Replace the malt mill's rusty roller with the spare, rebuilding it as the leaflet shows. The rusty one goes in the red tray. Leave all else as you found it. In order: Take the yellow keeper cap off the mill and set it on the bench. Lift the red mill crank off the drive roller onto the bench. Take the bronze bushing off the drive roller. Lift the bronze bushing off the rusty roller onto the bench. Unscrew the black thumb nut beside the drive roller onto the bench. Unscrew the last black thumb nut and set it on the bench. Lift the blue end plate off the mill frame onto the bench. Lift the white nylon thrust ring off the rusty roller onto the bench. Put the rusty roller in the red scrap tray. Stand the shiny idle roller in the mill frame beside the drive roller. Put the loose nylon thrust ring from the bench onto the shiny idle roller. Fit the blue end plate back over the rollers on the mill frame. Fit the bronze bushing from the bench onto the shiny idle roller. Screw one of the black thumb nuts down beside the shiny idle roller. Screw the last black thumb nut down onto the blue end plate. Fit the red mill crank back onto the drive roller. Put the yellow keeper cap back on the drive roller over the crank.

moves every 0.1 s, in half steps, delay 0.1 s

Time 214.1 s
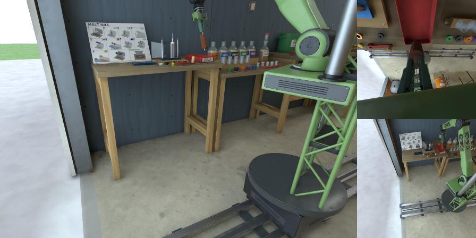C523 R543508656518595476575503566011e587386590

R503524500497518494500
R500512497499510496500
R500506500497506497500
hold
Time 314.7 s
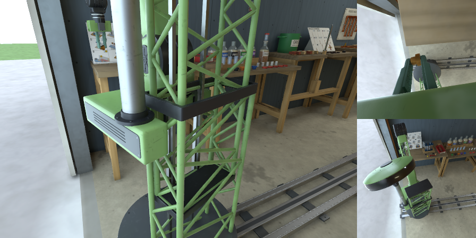C523 R397527549500600500581500558021e435373489

B480436494
B481434494
B481434494
B482434494
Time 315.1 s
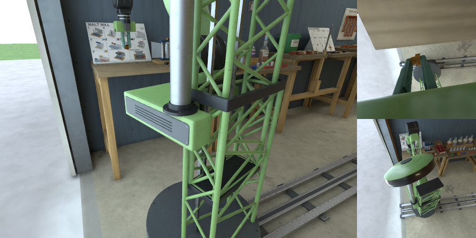C523 R427527564500600500583500556021e463373503

B483436495
B482438495
B484441495
B486444495
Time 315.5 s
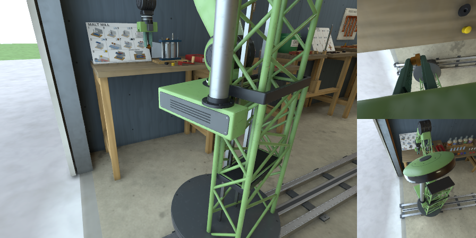C523 R456527578500600500583500555021e492373517

B486449495
B488454496
B490459496
B491465497
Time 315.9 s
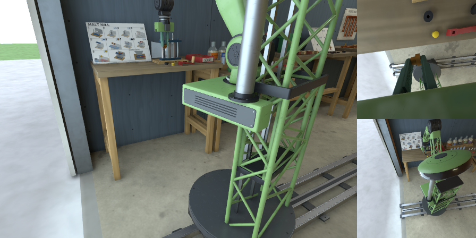C523 R478527590500600500584500554021e514373528

B493472497
B495479498
B497486499
B498493500
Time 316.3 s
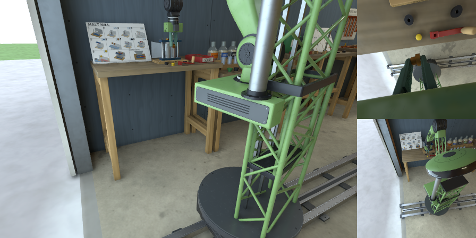C523 R490527596500600500585500553021e527373535

hold
hold
hold
hold
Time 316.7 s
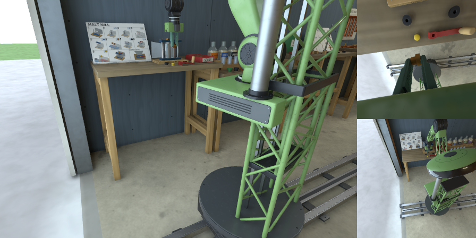C523 R491527596500600500585500553021e529373535

R497500500
R480508499500502500500
R460516498
R439526499500504500500
R425530498500506500500
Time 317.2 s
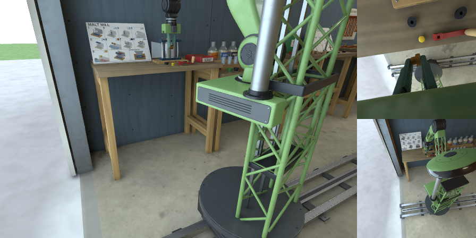C523 R485530596500600500585500552021e526374536

R414534498500506500500
R412534496501508501500
R412536499501508501500
R415538499500506500500
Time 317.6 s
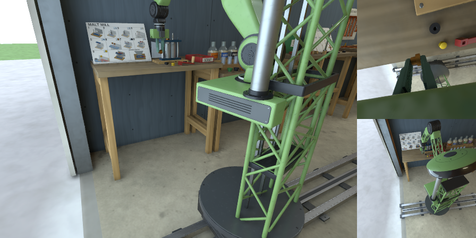C523 R466537595500600500588500547021e512381540

R428550499499504501500
R445560496500504503500
R467558500
R486548499
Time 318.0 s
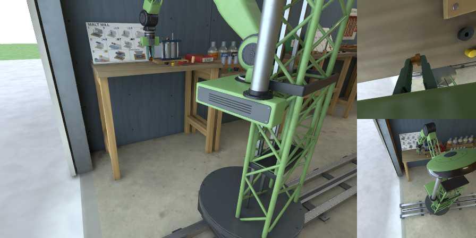C523 R452549595500600500590500544021e499391544

R497534500
R500522500
R500510500
hold
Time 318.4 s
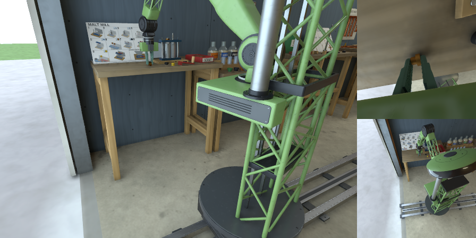C523 R451556595500600500590500544021e495396547

hold
hold
R500502500500500500514
hold
hold
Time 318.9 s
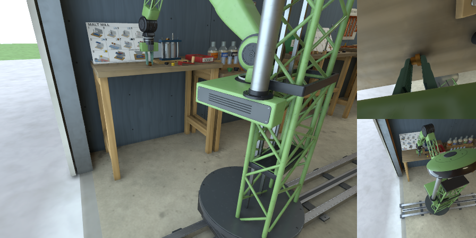C523 R451556595500600500590500544025e495396547

hold
hold
hold
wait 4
R499478499
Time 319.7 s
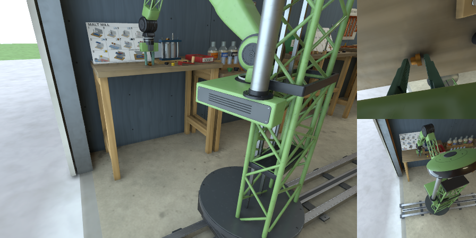C523 R451556595500600500590500544035e495397548

R499456499
R500446500
R501454501500496500500
R501472499500468500500
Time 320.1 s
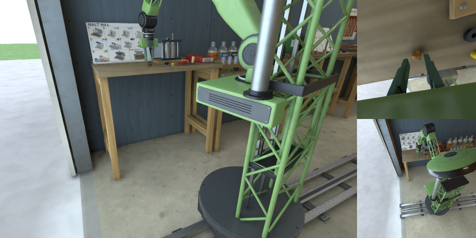C523 R450548595500600500590500544035e498392544

R500492500501436499500
R499502501501422499500
R500500500500422500500
R500498500500422500500
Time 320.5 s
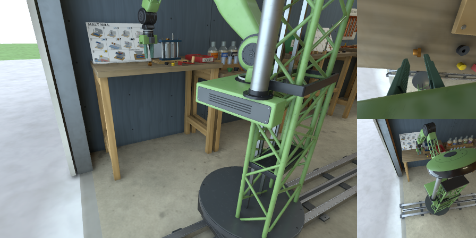C523 R450545595500600501565500576035e499390542

R500500500500422500500
R499500499500422500500
R500500500500422500500
R500500500500422500500
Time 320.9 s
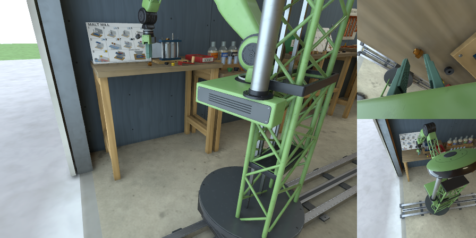C523 R450545595500600500510500599035e499390542

R500500500500422500500
R500500500501422499500
R500500500501422499500
R500500500500422500500
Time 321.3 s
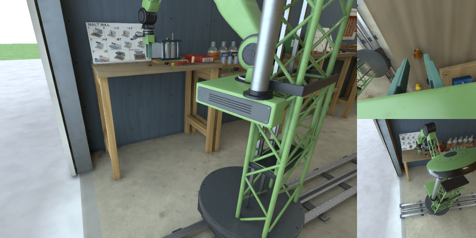C523 R450545595500600500452500588035e499390542

R500500500500422500500
R500500500500420500500
R500500500500420500500
R500500500500422500500
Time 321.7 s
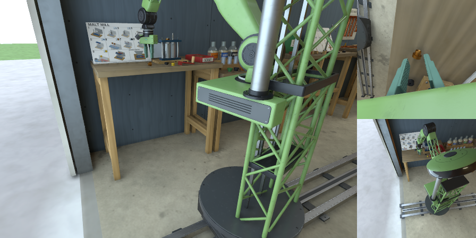C523 R450545595500600500410500544035e499390542

R500500500500422500500
R500500500500432500500
R499496499497466503500
R499490496493500504500
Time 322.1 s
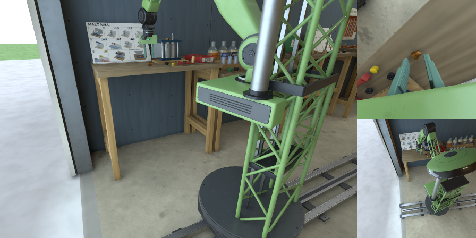C523 R450545595500600500401500489035e499390542

R501488499488520505500
R503490500486528508500
R506494503484530509500
R508498503484528509500
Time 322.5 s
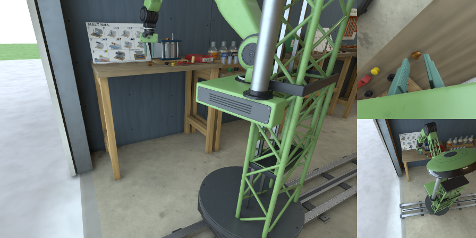C523 R451543594495600492400495498035e502390544

R510500505483528508500
R511498506483530508500
R511498506486530508500
R511498506486530508500
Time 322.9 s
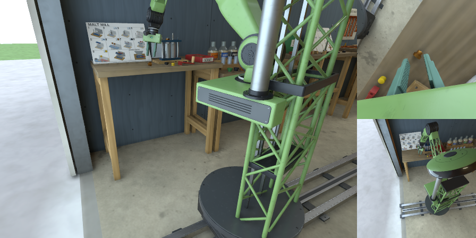C523 R452542595486597482403490522035e507391549

R510498507483528508500
R510500507483528508500
R510498507484530509500
R510498507484530509500
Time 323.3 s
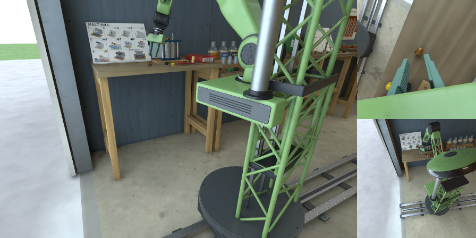C523 R455542597475593475411488544035e511391554

R508502506484528506500
R504506504484528506500
R500508503484530509500
R497512500484530509500
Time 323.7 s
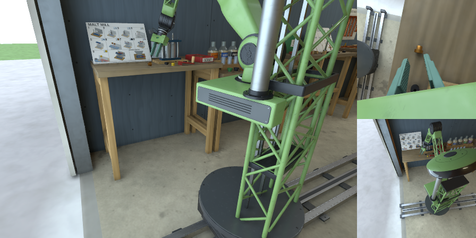C523 R456542598464588471424490564035e516393558

R496514498484528509500
R494514500486528508500
R496514501484528506500
R496514501486526508500
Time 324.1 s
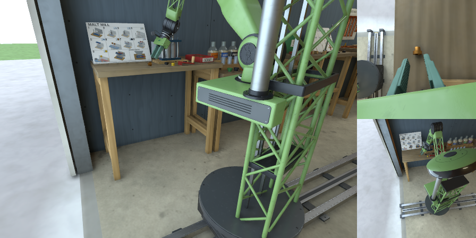C523 R455545598451582470441494581035e518395563

R497512503490522507500
R499506501493516504500
hold
R500502500499502501500
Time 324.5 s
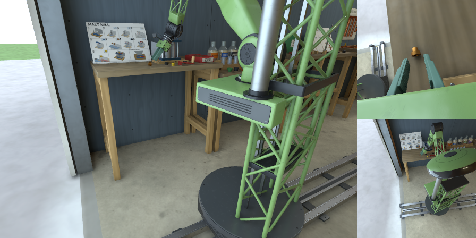C523 R455547599443577472456499590035e519398566

R499500499
hold
hold
hold
R489510494500496500500
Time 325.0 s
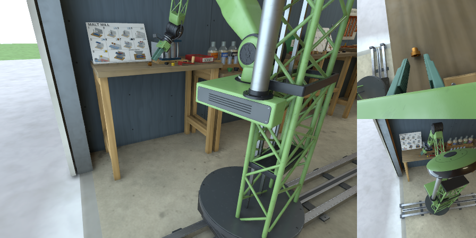C523 R455547599442577472457500590035e519398566

R476522486500492500500
R472532485
R475530488
R481524491
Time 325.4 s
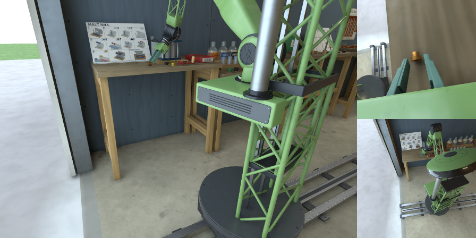C523 R451552596443577470453500588035e514401567

R488516492
hold
R500502500
hold
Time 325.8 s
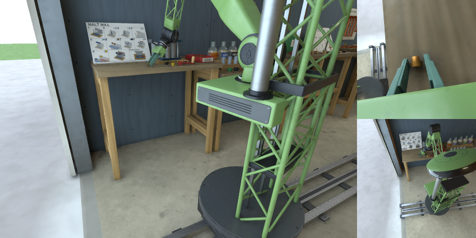C523 R448555595443577470453500588035e511404568

hold
R500500500499500499465
hold
hold
hold
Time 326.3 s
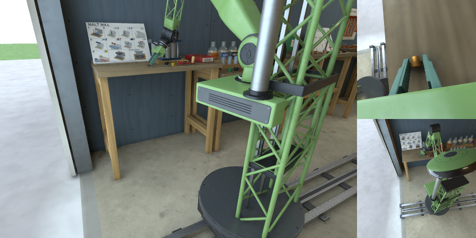C523 R448555595443577470453500588026e511404568

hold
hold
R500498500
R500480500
